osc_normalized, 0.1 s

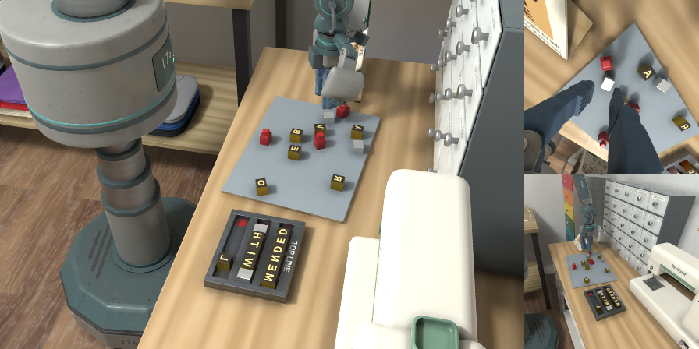R 526 -67 832, 1 0 -100, 32 -95 0, 29. Camera 489 -1059 1581, -8 71 -70, 100 9 -2

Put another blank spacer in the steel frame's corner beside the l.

[0.015, 0.002, 0.003, 0.001, 0.000, 0.278, 0.36]
